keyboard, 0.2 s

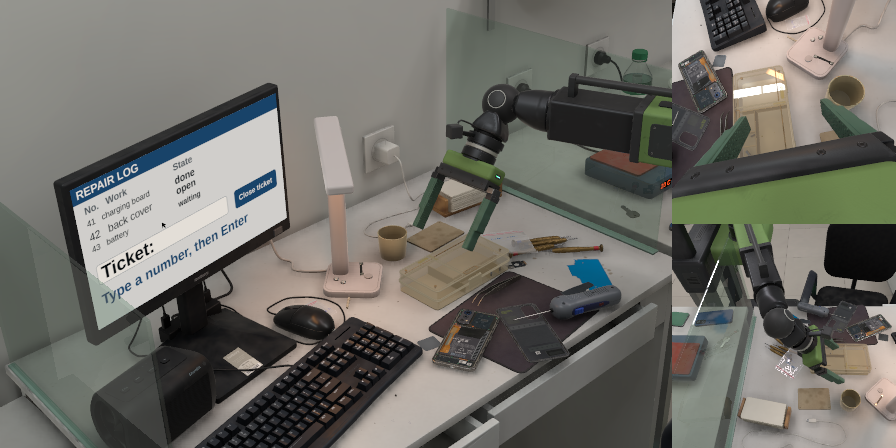R 147 935 1603, -45 79 -42, -69 -1 72, 107. Camera 1010, -3 49 87, 100 5 0

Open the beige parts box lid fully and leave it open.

> r7 w1 i3 e1 j5
